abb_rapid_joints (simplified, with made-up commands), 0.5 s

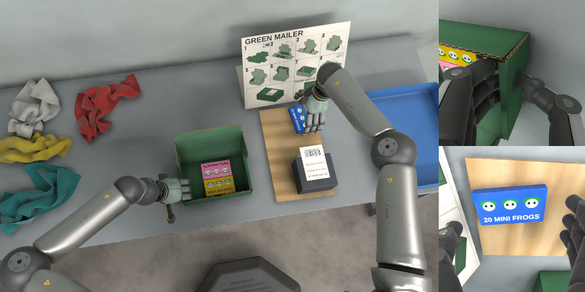R joints 94 21 -129 45 -60 36 -64, 689 -281 67, -2 15 -99, -100 -10 0, 118, tips 0 -69 145, 23 67 147, 0 67 147, -23 67 147. L joints 88 55 -110 113 -48 -3 52, 493 175 55, 13 -37 -92, 5 93 -37, 5, tips 0 12 144, 23 -9 147, 0 -10 146, -23 -9 146. Torso joints 745. Base. Camera 218 104 1302, 31 -6 -95, -17 -99 0
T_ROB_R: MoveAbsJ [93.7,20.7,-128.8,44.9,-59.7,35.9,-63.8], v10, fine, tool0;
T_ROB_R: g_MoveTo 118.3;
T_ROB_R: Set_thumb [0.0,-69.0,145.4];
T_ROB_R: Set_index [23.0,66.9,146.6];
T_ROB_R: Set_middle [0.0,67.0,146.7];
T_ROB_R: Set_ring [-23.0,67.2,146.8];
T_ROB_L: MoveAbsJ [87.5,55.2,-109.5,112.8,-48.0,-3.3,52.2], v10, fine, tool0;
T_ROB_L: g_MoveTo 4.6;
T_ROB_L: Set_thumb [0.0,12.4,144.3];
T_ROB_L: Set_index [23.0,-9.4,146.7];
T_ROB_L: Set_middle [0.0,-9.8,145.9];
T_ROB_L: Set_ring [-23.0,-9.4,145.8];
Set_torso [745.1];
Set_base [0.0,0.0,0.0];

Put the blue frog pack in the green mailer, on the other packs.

T_ROB_R: MoveAbsJ [88.1,19.6,-126.7,40.1,-58.0,33.9,-65.8], v80, fine, tool0;
T_ROB_R: g_MoveTo 118.0;
T_ROB_R: Set_thumb [0.0,-68.9,145.5];
T_ROB_R: Set_index [23.0,66.6,146.7];
T_ROB_R: Set_middle [0.0,66.7,146.8];
T_ROB_R: Set_ring [-23.0,67.1,146.9];
T_ROB_L: MoveAbsJ [86.9,55.2,-109.8,112.4,-47.1,-3.4,51.6], v10, fine, tool0;
T_ROB_L: g_MoveTo 0.0;
T_ROB_L: Set_thumb [0.0,-11.7,132.2];
T_ROB_L: Set_index [23.0,7.4,138.7];
T_ROB_L: Set_middle [0.0,3.4,139.1];
T_ROB_L: Set_ring [-23.0,10.4,134.9];
Set_torso [750.6];
Set_base [0.1,0.0,0.0];
